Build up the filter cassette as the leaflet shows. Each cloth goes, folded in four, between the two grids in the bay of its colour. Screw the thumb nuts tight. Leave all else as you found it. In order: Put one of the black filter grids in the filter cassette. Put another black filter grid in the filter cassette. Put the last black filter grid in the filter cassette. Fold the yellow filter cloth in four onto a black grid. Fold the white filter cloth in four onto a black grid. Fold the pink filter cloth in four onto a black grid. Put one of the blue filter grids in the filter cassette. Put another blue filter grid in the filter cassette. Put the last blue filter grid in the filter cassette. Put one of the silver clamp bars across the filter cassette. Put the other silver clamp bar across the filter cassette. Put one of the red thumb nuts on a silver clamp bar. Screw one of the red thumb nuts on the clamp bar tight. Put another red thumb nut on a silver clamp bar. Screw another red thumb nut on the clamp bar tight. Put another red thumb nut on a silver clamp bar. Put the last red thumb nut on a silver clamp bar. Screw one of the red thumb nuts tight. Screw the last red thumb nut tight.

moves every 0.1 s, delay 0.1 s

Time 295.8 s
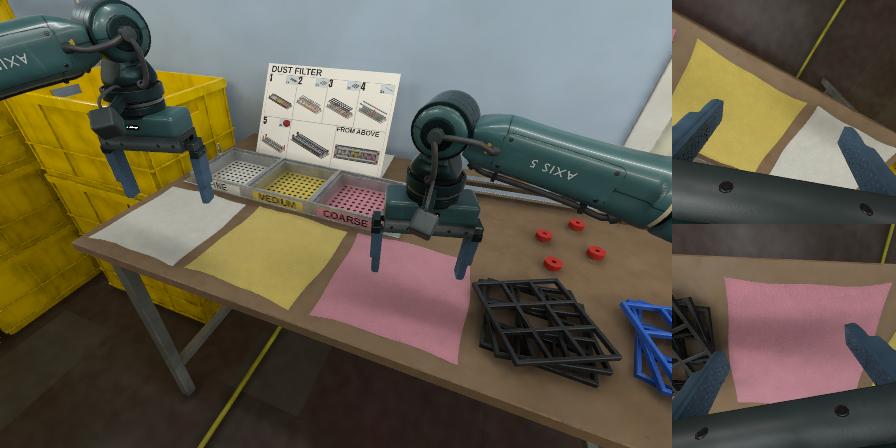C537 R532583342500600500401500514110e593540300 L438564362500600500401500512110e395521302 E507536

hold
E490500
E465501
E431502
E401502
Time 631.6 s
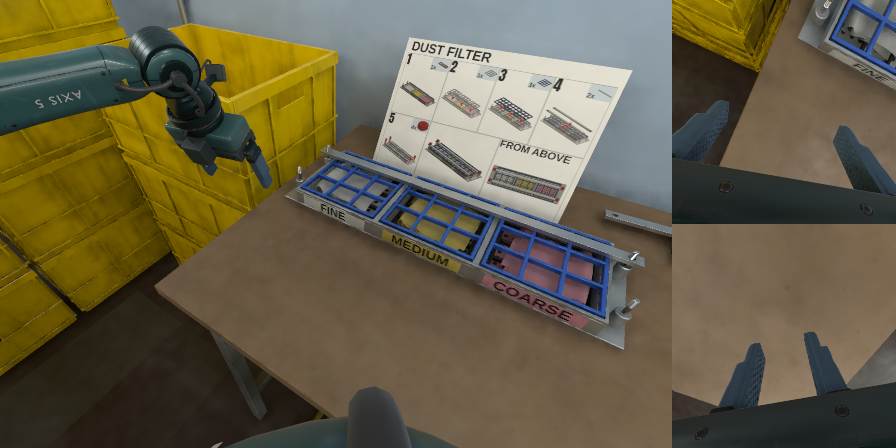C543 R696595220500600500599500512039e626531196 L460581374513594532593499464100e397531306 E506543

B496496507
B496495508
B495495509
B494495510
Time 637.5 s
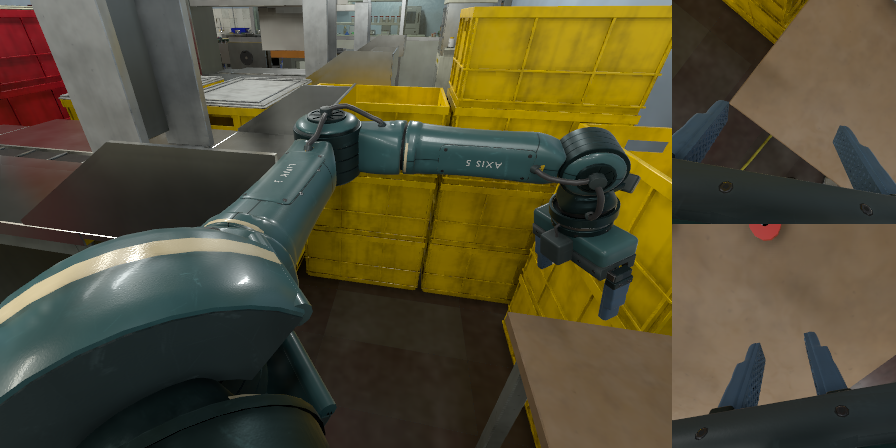C531 R578599052500600501557500418039e525534103 L606584333534594503511499401100e516534358 E568531

E557489
hold
hold
hold
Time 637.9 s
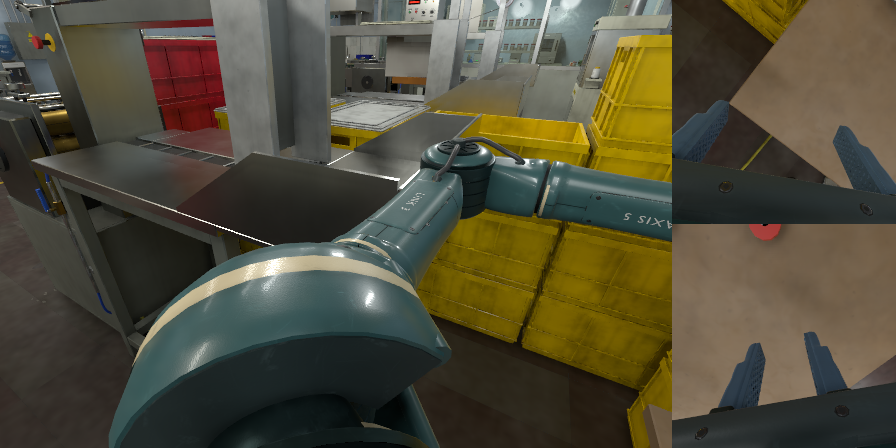C529 R542599040500600501540500408039e499535101 L623585310534594497491499400100e541535352 E579529

hold
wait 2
L503500500
L507500499
L514500498
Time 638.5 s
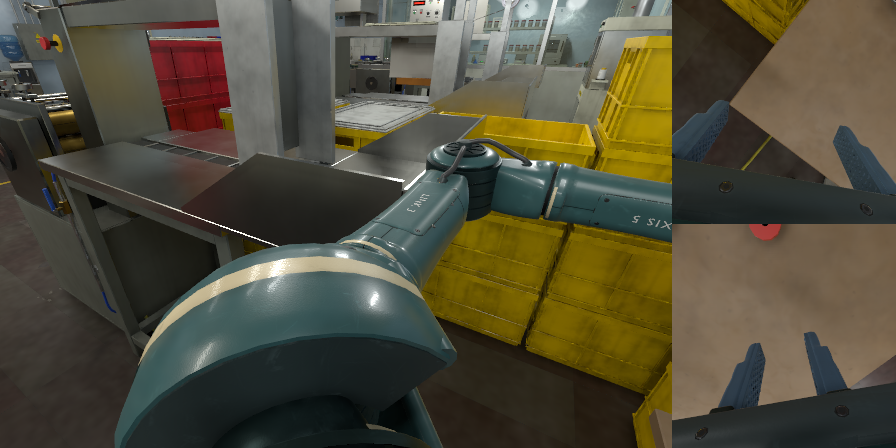C529 R541599040500600501539500408039e499535101 L625585310534594496491499400100e542535351 E580529

L520500498
L525500497
L527500497
L528500497
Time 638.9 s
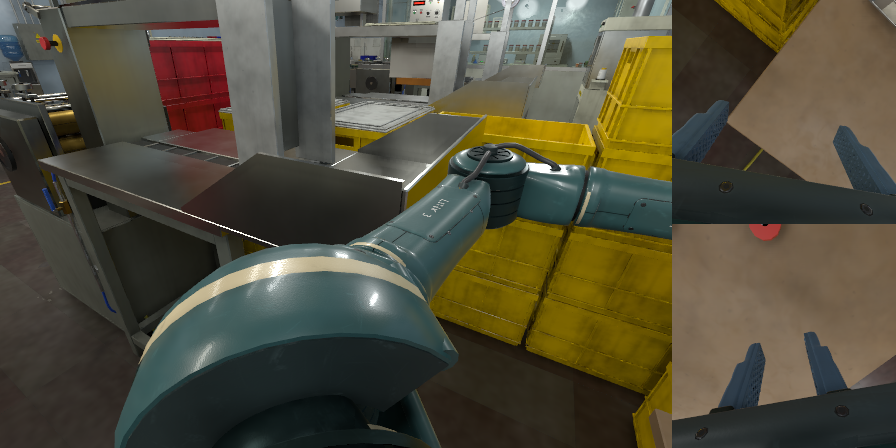C529 R541599040500600501539500408039e499535101 L634585309534594496491499400100e549535345 E580529

L528500497
L526500497500500500500
L523500498
L517500499
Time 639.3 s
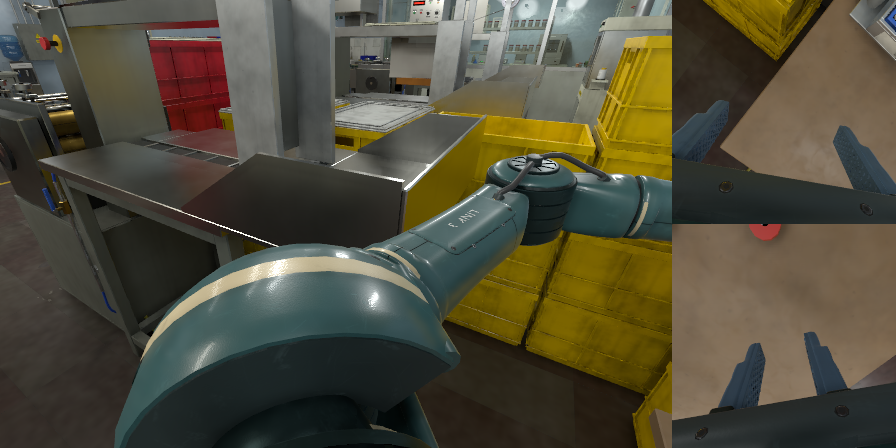C529 R541599040500600501539500408039e499535101 L645585308534594496491499400100e557536337 E580529

L511500499
hold
hold
hold
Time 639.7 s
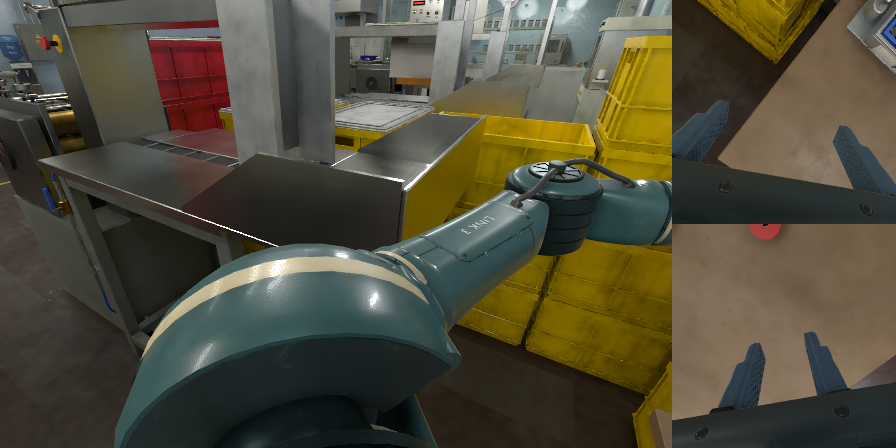C529 R541599040500600501539500408039e499535101 L648585307534594497491500400100e559536335 E580529

E494501
E477504
E450508
E420512
E390516
